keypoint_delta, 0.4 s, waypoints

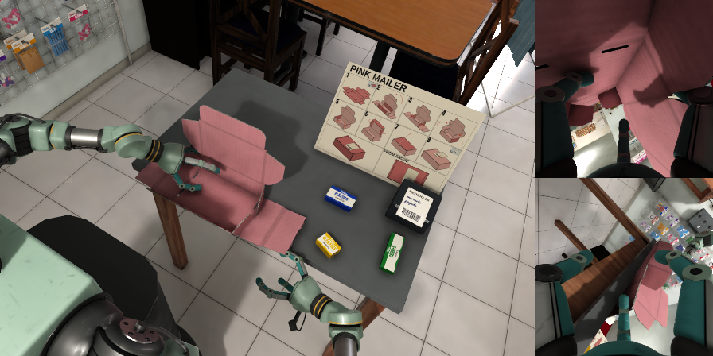R 96 987 419, -66 35 67, -40 -91 8, 96, tips 0 -56 146, 49 28 147, -48 28 146. L -119 900 696, 83 56 5, -7 2 100, 104, tips 0 63 147, 48 -27 146, -54 -31 147. Base. Camera 1753, 6 80 60, 100 -7 0

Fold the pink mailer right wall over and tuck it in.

R482423519531522494484538485t500500500i500500500m499501500 L496521499496500530500505475t500497501i552492482m501501500 B500500500
